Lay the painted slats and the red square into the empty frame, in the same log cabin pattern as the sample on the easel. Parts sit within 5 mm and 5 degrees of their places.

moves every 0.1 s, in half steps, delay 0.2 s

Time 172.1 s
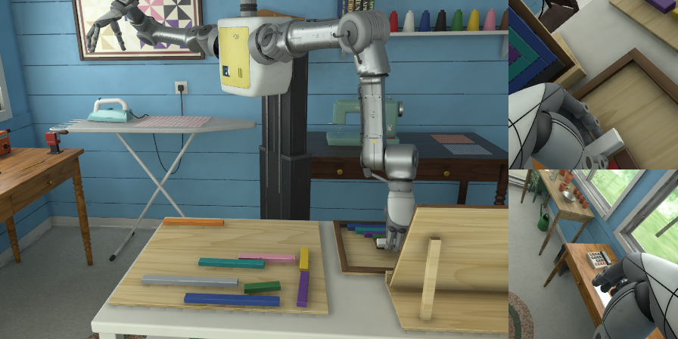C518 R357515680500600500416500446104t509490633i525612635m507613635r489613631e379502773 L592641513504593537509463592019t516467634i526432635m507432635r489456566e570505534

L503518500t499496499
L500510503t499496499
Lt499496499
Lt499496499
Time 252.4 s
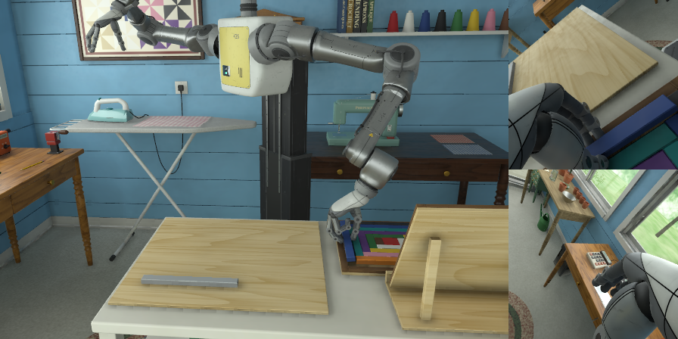C518 R357515680500600500416500446104t509490633i525612635m507613635r489613631e379502773 L564644526515599499598485490019t515468635i526433635m507432636r489455566e609529575

Lt500501500i500498500
Lt500503499i500496500m500496500
Li500495500m500496500
Lt500502500i500495501m500496501
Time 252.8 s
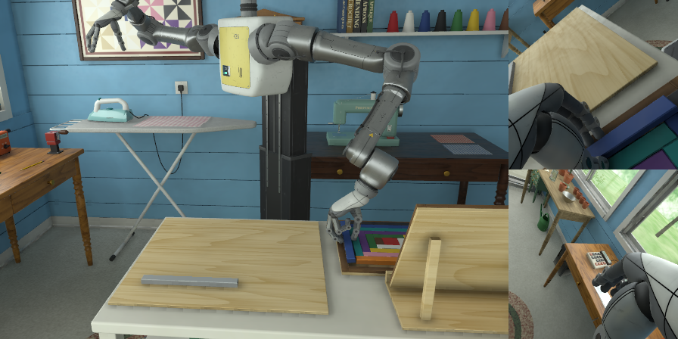C518 R357515680500600500416500446104t509490633i525612635m507613635r489613631e379502773 L564644526515599499598485490021t515469635i526432635m507431635r489455566e609529575

Lm500497501
L500502500i501496501m500497501
L499494502t500499500i501496501
L499484502
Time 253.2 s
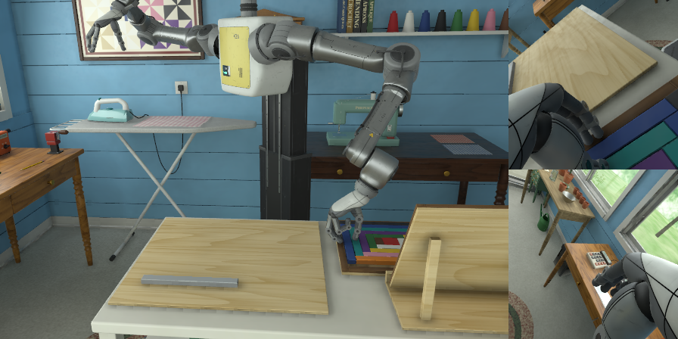C518 R357515680500600500416500446104t509490633i525612635m507613635r489613631e379502773 L565644526515599498598485490027t515472634i526429635m507428635r489455566e609529575

L491476496500494500500i500500501r500500501e501464491
L477474491502486501500i499502500m500501500r500501503e496464482
L454480481500476503500r500501504e487470471
L430488471499466504500r500501504e476468455
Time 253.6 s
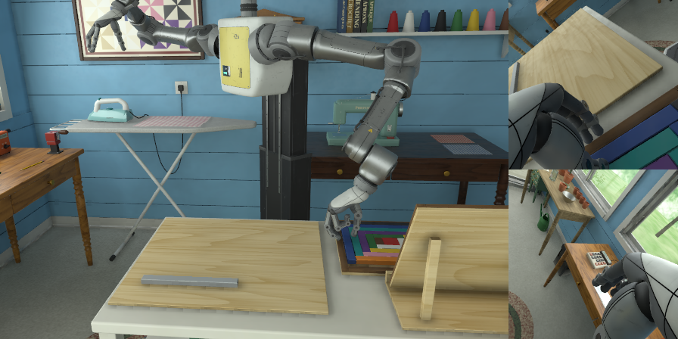C518 R357515680500600500416500446104t509490633i525612635m507613635r489613631e379502773 L562639525515599500599485495028t515471634i526427636m507427636r489456567e609524573

L412496461499462504500e456468431
L407502457498460503500m500501500e441462418
L412500461498464503500e459494448
L418498470498470506500
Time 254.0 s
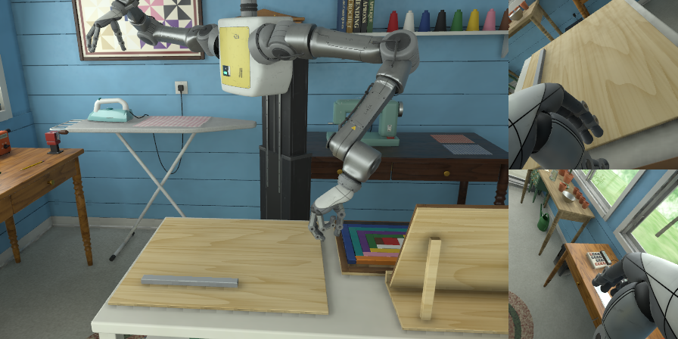C518 R357515680500600500416500446104t509490633i525612635m507613635r489613631e379502773 L546638517513599503597487521027t515471634i526428636m507428636r489457571e601518560

L422500471498468506500
L419502465496464505500
L409500458495460504500
L401502455495460504500
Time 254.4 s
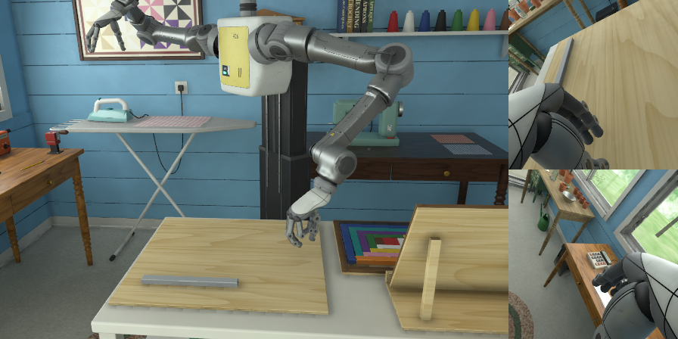C518 R358515680500600500416500446104t509490633i525612635m507613635r489613631e379502773 L528637510509599505590490543027t515471634i526428636m507428636r489457571e601536564

L399502456496460502500
L400502457496458502500
L402502458495458504500
L403502459495460504500
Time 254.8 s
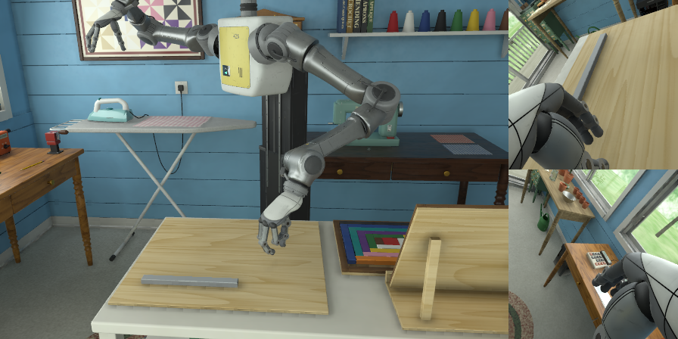C518 R357515680500600500416500446104t509490633i525612635m507613635r489613631e379502773 L507637500505600506573492568027t515471634i526428636m507428636r489457571e589562567

L403502459496460502500
L402504458496460502500
L402508458494460501500
L401512460496458499500
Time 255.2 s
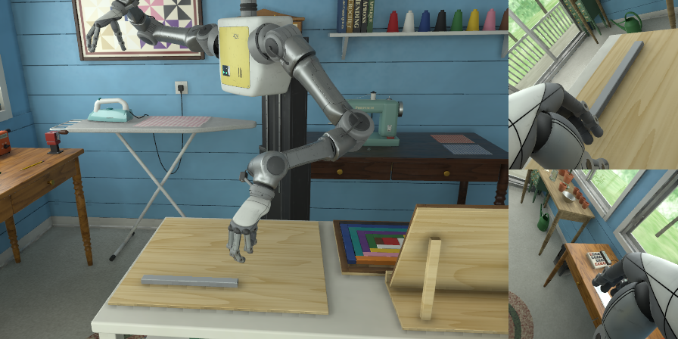C518 R357515680500600500416500446104t509490633i525612635m507613635r489613631e379502773 L486637491501600504551496586027t515471634i526428636m507428636r489457571e568580565

L402514461496458499500
L408514463496460499500
L421514469496464499500
L444514479496472499500
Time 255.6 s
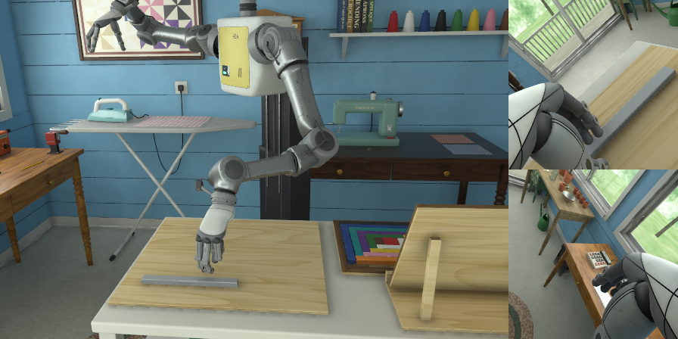C518 R357515680500600500416500446104t509490633i525612635m507613635r489613631e379502773 L466640482500600502524498597027t515471634i526428636m507428636r489457571e541590562

L467510488496482499500
L488506496e476498492
hold
L504502501500500500500
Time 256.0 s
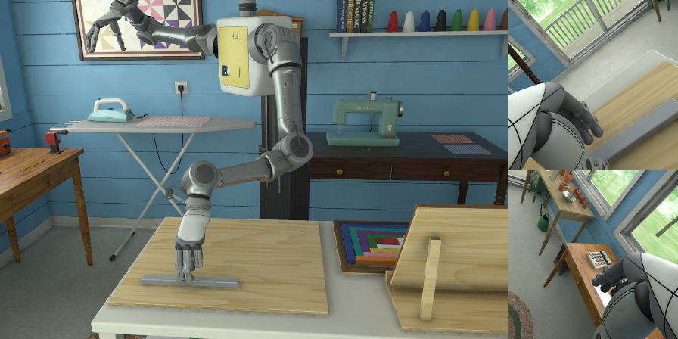C518 R357515680500600500416500446104t509490633i525612635m507613635r489613631e379502773 L457641479500600500509500600027t515471634i526428636m507428636r489457571e528591562

hold
L502506501t500501500i500499500m500498500
L500514503
L502520504
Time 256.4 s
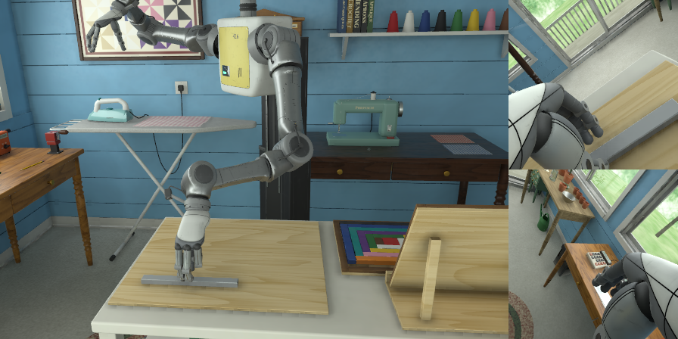C518 R357515680500600500416500446104t509490633i525612635m507613635r489613631e379502773 L457641479500600500509500600027t515471634i526428636m507428636r489457571e528591561

L503522502
L504520501
L502512501
hold
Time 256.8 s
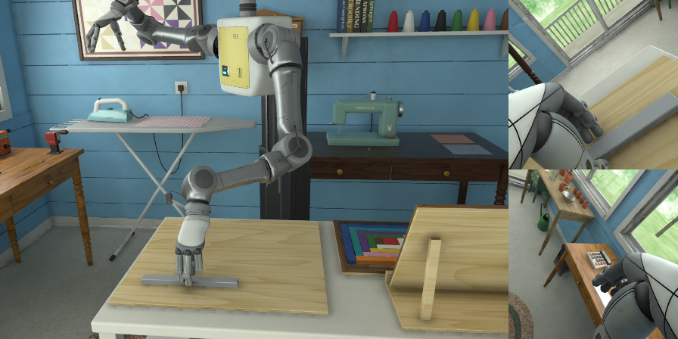C518 R357515680500600500416500446104t509490633i525612635m507613635r489613631e379502773 L458645479500600500509500600029t515472634i526427636m507426636r489457571e527592562

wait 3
L503500500
L504500498
hold
hold
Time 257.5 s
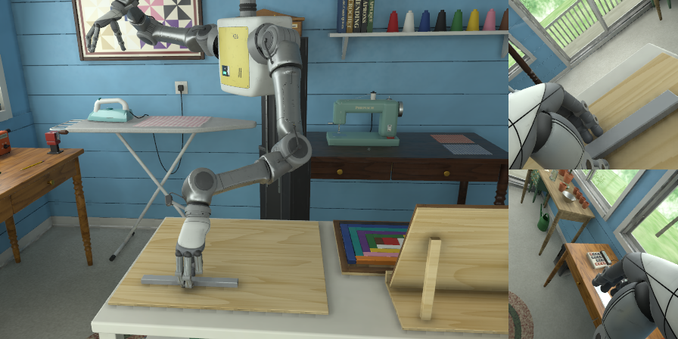C518 R357515680500600500416500446104t509490633i525612635m507613635r489613631e379502773 L458646479500600500509500600029t515472634i526427636m507426636r489457571e527592562

Lt500499500i500502500m500502500
L502502501t501496500i500505500m500505500
Lt501495500i500506500m500506500
Lt501496500i500506499m500506499
Lt501496500
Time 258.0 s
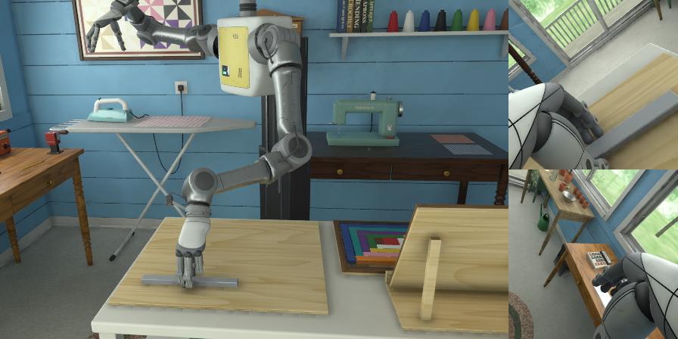C518 R357515680500600500416500446104t509490633i525612635m507613635r489613631e379502773 L458646479500600500509500600023t515470634i526430636m507430636r489457571e527592562

Lt500497499i500502499m500502499
Lt500496499r500499498
Lr500500497
Lr500500497
